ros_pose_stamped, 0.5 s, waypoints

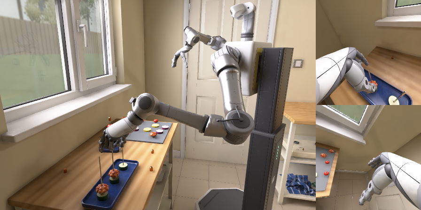R 559 -59 429, 0 0 -100, 100 0 0, 104, tips 9 -10 133, 25 112 135, 7 113 135, -11 113 131. L 249 781 168, 42 -5 -91, -13 -99 0, 45, tips 12 -8 134, 17 -91 136, 7 -47 78, -11 -44 69. Base. Camera -397 1192 536, 67 -70 -26, -73 -69 -1
right_pose: {position: {x: 0.5591, y: -0.0585, z: 0.4295}, orientation: {x: 0.707, y: 0.707, z: -0.002, w: 0.000}}
right_gripper: {position: 0.1037}
right_thumb: {thumb_x: 0.0088, thumb_y: -0.0100, thumb_z: 0.1331}
right_index: {index_x: 0.0249, index_y: 0.1122, index_z: 0.1349}
right_middle: {middle_x: 0.0065, middle_y: 0.1127, middle_z: 0.1353}
right_ring: {ring_x: -0.0114, ring_y: 0.1131, ring_z: 0.1313}
left_pose: {position: {x: 0.2492, y: 0.7808, z: 0.1679}, orientation: {x: 0.974, y: -0.063, z: 0.217, w: 0.014}}
left_gripper: {position: 0.0448}
left_thumb: {thumb_x: 0.0116, thumb_y: -0.0081, thumb_z: 0.1339}
left_index: {index_x: 0.0165, index_y: -0.0915, index_z: 0.1356}
left_middle: {middle_x: 0.0067, middle_y: -0.0467, middle_z: 0.0778}
left_ring: {ring_x: -0.0110, ring_y: -0.0441, ring_z: 0.0689}
base: {forward: 0.0000, left: 0.0000, turn_left: 0.000}

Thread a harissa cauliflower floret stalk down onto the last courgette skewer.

right_pose: {position: {x: 0.5591, y: -0.0586, z: 0.4295}, orientation: {x: 0.707, y: 0.707, z: -0.002, w: 0.000}}
left_pose: {position: {x: 0.2872, y: 0.7013, z: 0.2108}, orientation: {x: 0.957, y: -0.195, z: 0.212, w: 0.044}}
left_gripper: {position: 0.0430}
left_thumb: {thumb_x: 0.0117, thumb_y: -0.0105, thumb_z: 0.1339}
left_index: {index_x: 0.0164, index_y: -0.0918, index_z: 0.1357}
left_middle: {middle_x: 0.0070, middle_y: -0.0474, middle_z: 0.0801}
left_ring: {ring_x: -0.0110, ring_y: -0.0438, ring_z: 0.0705}
